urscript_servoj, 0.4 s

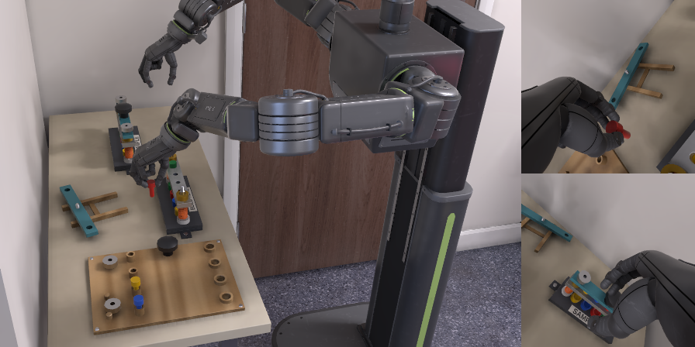R joints 126 75 -124 121 -110 61 -129, 494 -310 213, 0 0 -100, 100 1 0, 35, tips 13 16 105, 19 63 105, 5 63 105, -8 34 55, -18 33 50. L joints 100 20 -112 99 57 -57 79, 557 -5 125, 1 0 -100, -97 25 -1, 11, tips 13 -28 104, 20 -51 105, 5 -51 105, -8 -34 49, -18 -34 44. Torso joints 705. Base. Camera 666 1125 856, -25 -81 -53, -96 27 4
servoj([2.2057, 1.3131, -2.1668, 2.1200, -1.9226, 1.0565, -2.2471]) # right
rq_move(145) # right
set_thumb([0.013, 0.016, 0.105]) # right
set_index([0.019, 0.063, 0.105]) # right
set_middle([0.005, 0.063, 0.105]) # right
set_ring([-0.008, 0.034, 0.055]) # right
set_little([-0.018, 0.033, 0.050]) # right
servoj([1.7369, 0.3568, -1.9524, 1.7226, 0.9940, -0.9953, 1.3762]) # left
rq_move(221) # left
set_thumb([0.013, -0.028, 0.104]) # left
set_index([0.020, -0.051, 0.105]) # left
set_middle([0.005, -0.051, 0.105]) # left
set_ring([-0.008, -0.034, 0.049]) # left
set_little([-0.018, -0.034, 0.044]) # left
set_torso([0.705])
set_base([0.000, 0.000, 0.0000])

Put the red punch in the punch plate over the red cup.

servoj([2.2057, 1.3122, -2.1666, 2.1203, -1.9225, 1.0567, -2.2460]) # right
set_thumb([0.013, 0.015, 0.105]) # right
servoj([1.7339, 0.1380, -1.8959, 1.7330, 0.9943, -1.1449, 1.5522]) # left
rq_move(255) # left
set_thumb([0.014, -0.041, 0.099]) # left
set_index([0.019, -0.045, 0.103]) # left
set_middle([0.005, -0.045, 0.102]) # left
set_ring([-0.008, -0.035, 0.048]) # left
set_little([-0.018, -0.035, 0.043]) # left
set_base([0.000, 0.000, -0.0003])
